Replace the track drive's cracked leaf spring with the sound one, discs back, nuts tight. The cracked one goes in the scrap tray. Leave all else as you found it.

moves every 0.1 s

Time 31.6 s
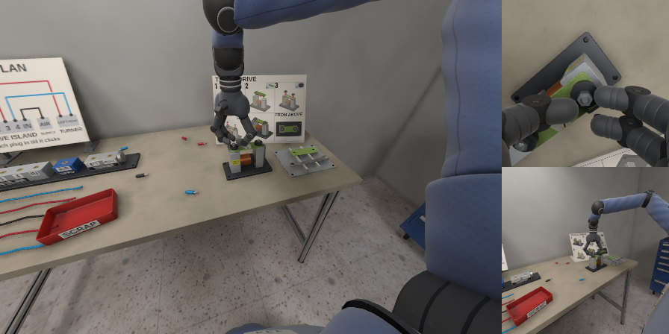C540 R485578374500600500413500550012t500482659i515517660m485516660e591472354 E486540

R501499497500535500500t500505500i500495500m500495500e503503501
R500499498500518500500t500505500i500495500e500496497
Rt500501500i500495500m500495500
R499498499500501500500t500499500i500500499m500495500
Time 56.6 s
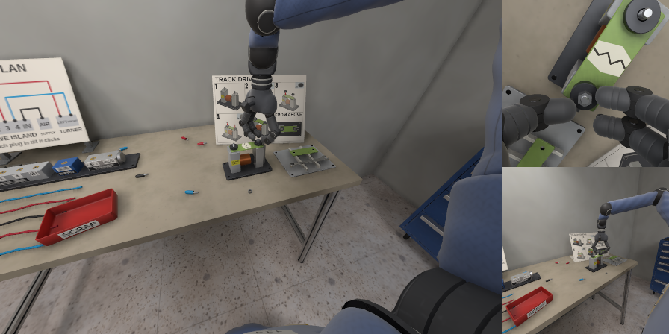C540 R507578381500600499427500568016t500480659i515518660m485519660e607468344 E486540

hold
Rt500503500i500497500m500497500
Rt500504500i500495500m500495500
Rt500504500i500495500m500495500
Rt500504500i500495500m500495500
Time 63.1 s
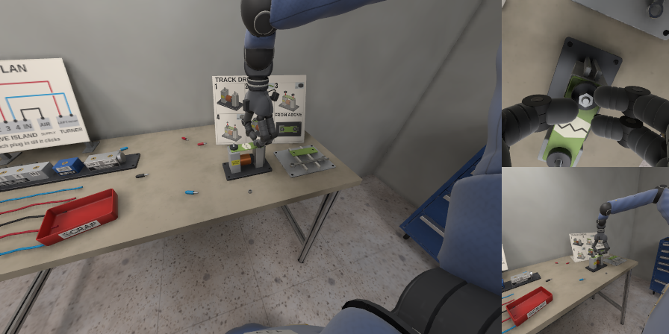C540 R504578379500600499550499414012t500482659i515517660m485516660e605465343 E486540

R498498502500546500500
R498498501500547500500e501505504
R499499502500548500500
R500499502500549500500e503508506
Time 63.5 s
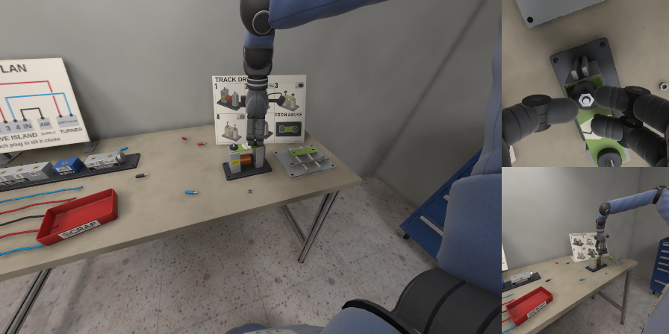C540 R504578380500600499484499401012t500482659i515517660m485516660e604466344 E486540

R500499502500550500500
R501499501500549500500
R502499501500549500500e504509505
R502499501500549500500
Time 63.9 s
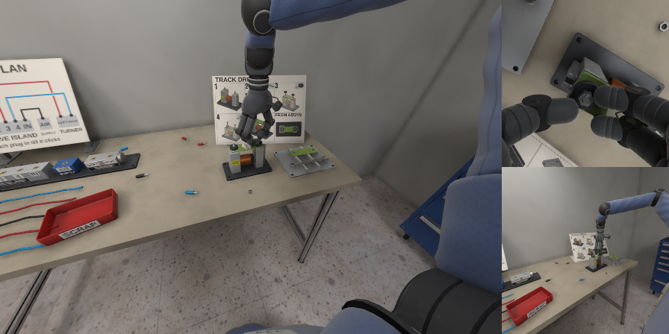C540 R505578381500600499423499437012t500482659i515517660m485516660e606470346 E486540

R501499500500550499500
R502499500500550499500e504509505
R502498500500549500500
R503498498500549500500e506507502
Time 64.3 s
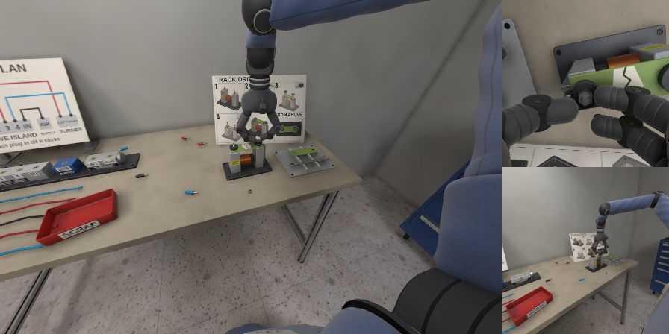C540 R506578381500600499400500504012t500482659i515517660m485516660e607473348 E486540

R503499498500549500500
R502499497500549500500e505508503
R501499497500549500500
R501498497500540500500t500505500i500495500m500495500e503504501
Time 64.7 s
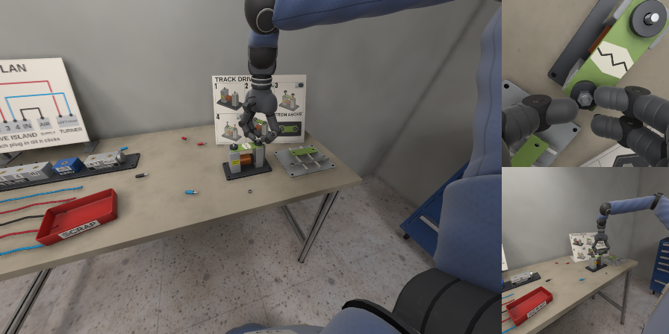C540 R507578381500600499428501569012t500482659i515517660m485516660e609476349 E486540

R500499498500522500500e501497498
R499498498501508500500t500505500i500495500m500495500
R499499499t500499499i500495500m500495500
R499499499500500500500i500499500m500495500
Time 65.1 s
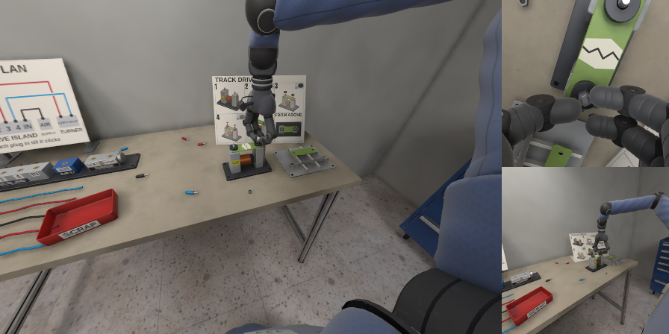C540 R507578381500600500443500582005t500484660i515513661m485511660e609475348 E486540

Rt500502498i500499499m500500499
Rt500505498i500498498m500500499
R499499499500489500500t500506498i500496498m500499499
R498499500500470500500e497496498
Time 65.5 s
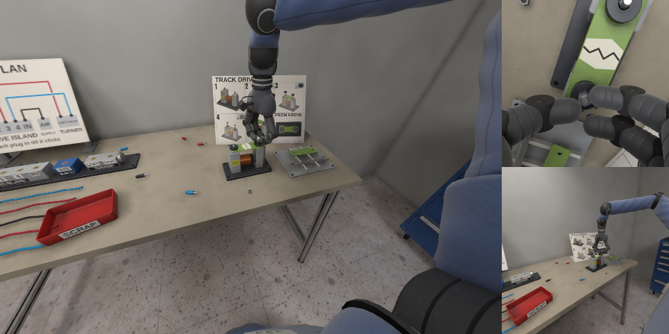C540 R507578381500600499439500579004t500485659i515513661m485509659e609475348 E486540

R497499501500456500500t500506497i500494497m500498499
R496499501500451500500e495494497
R496499500500450500500e495494497
R496499500501450500500e496494497
